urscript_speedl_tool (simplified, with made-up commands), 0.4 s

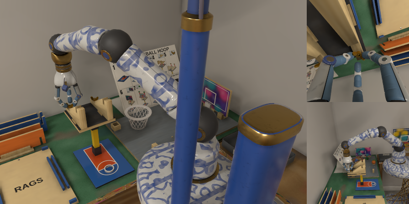R -335 630 1004, 1 100 0, -96 1 28, 23, tips 0 -19 146, 18 10 147, -17 9 147. Base. Camera 1657, 1 53 85, 100 -1 0

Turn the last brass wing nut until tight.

speedl(in_tool([-0.003, -0.016, -0.001, -0.01, -0.01, 1.98]), a=5)
rq_move(216)
set_thumb([0.000, 0.000, 0.000])
set_index([0.000, 0.000, 0.000])
set_middle([0.000, 0.000, 0.000])
set_base([0.000, 0.000, 0.000])
